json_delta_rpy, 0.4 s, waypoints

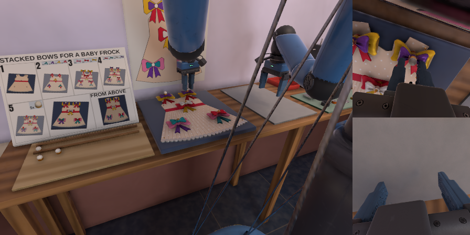R 392 -368 69, 0 0 -100, -100 3 0, 94. L 585 -49 63, -1 0 -100, 9 -100 0, 23. Base. Camera -182 334 389, 80 -33 -50, -39 -92 -1

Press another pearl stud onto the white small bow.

{"right": {"position": {"x": -0.3, "y": 0.2, "z": 0.4}, "rotation": {"roll": 0.0, "pitch": -0.1, "yaw": 0.0}}, "left": {"position": {"x": -62.3, "y": 126.5, "z": 12.8}, "rotation": {"roll": -0.2, "pitch": -0.3, "yaw": -1.8}}, "base": {"forward": 0.1, "left": -0.1, "turn_left": 0.0}}
